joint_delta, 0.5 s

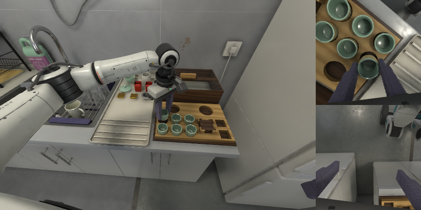R joints 6 109 19 135 121 -93 48, 270 -320 1000, 0 0 -100, 0 100 0, 128. L joints 83 20 -79 82 -99 98 -65, 511 80 870, 2 1 -100, -81 58 -1, 45. Torso joints 300. Base. Camera 150 19 1273, 70 17 -69, 23 -97 0

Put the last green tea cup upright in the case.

L492504496503494491498490 B500500500
